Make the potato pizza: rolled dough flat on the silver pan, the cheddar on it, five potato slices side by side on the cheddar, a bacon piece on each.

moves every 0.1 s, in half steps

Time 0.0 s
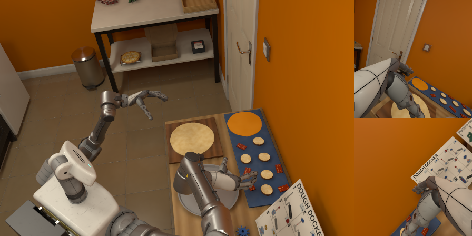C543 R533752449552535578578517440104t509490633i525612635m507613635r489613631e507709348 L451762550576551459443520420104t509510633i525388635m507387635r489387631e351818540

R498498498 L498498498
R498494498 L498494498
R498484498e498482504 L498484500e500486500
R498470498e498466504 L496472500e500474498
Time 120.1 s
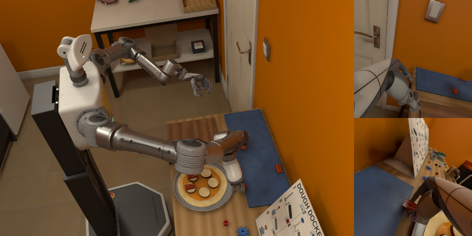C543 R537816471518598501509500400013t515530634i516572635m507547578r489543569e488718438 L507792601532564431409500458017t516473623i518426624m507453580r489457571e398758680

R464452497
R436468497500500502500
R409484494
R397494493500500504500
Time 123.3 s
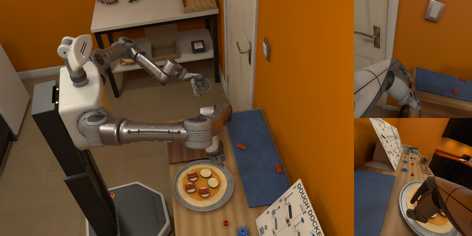C543 R522808502530594484469494405007t516534634i517566635m507547580r489543571e496717464 L507792601532565431409500458017t516473623i518426624m507453580r489457571e398758680

R584498612494534478500t500501500i500499500m499500500r501500500
R582502609495532480500i500499500r500500499
R575510599497530482500i500499500m500500499
R560524580497526484500m501500500r500500501
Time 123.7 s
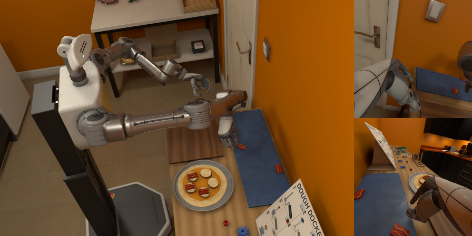C543 R539809524535589472447495415006t516534634i517565636m507547579r489544570e496725494 L507792601532564431409500458017t516473623i518426624m507453580r489457571e397758680

R544536559497520486500t500501500i500501500m500500501r500500501
R531538538497512488500m500500501
R522534525499506490500
R511518509
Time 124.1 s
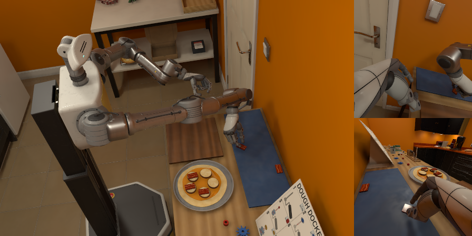C543 R545816533537587467439497421005t516535634i517566635m507547581r489543571e488738515 L507792601532564431409500458017t516473623i518426624m507453580r489457571e398758680

R502508500500500496500
hold
R498500494
hold
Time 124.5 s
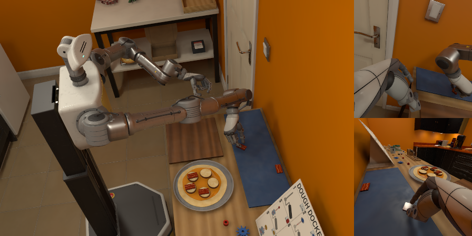C543 R546817533538586467439497421005t516535634i517566635m507547581r489543571e487740517 L507792601532564431409500458017t516473623i518426624m507453580r489457571e398758680

hold
R496496494
R495496492
hold
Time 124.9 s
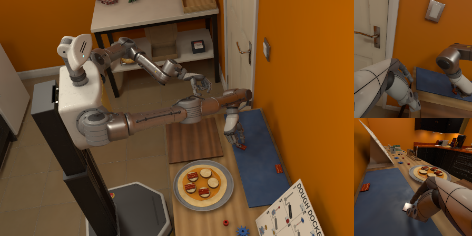C543 R546816532539586467439497421005t516535634i517566635m507547581r489543571e488740516 L507792601532564431409500458017t516473623i518426624m507453580r489457571e398758680

hold
hold
R503500492
R511504485502500500500
R511508485
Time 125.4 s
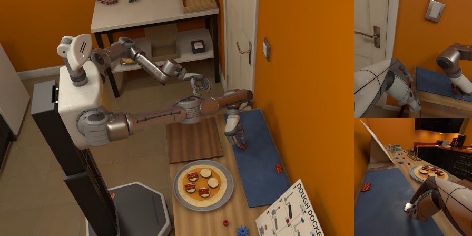C543 R547817531538586467439497421005t516535634i517566635m507547581r489543571e487740516 L507792601532564431409500458017t516473623i518426624m507453580r489457571e398758680

R503510490
R498506494
R496500494500498500500
R494500494500488500500
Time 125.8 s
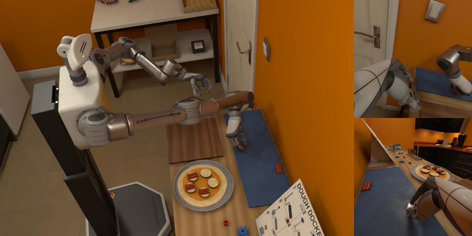C543 R548819530538586468439497421005t516535634i517566635m507547581r489543571e487742517 L507792601532564431409500458017t516473623i518426624m507453580r489457571e398758680

R489500491500476500500
R483498487500464500500
R479498485500454500500
R477500484500448502500i499501500
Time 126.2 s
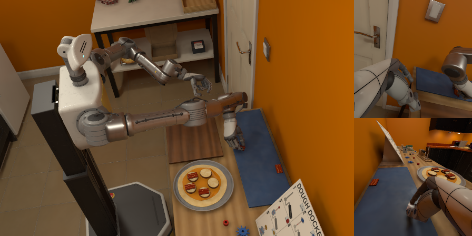C543 R546819529544586475455497411005t516535634i517566635m507547581r489543571e493733505 L507792601532564431409500458017t516473623i518426624m507453580r489457571e398758680

R477498484500446502500
R475500484500446502500
R473500484500450502500
R465498480500462502500
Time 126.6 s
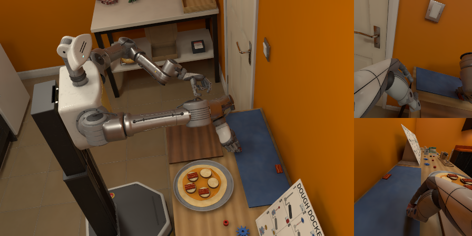C543 R541819527551586496497497400005t516535634i517566635m507547581r489543571e496723494 L507792601532564430409500458017t516473623i518426624m507453580r489457571e397758680

R461500481500474502500
R471500486
Rt499498500i499503500
R498498498t499493500i499507500
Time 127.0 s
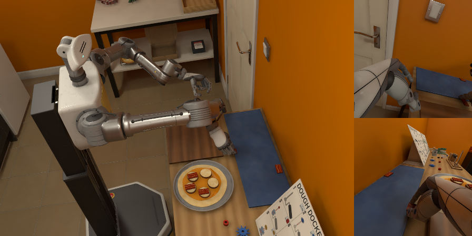C543 R536819525550586502509497400006t516535634i517566635m507547581r489543571e497719490 L507792601532564431409500458017t516473623i518426624m507453580r489457571e397758680

R500498498500500500500t499491500i499510500
Rt498491500i499509500
Rt499493500i500503500
Ri500499500
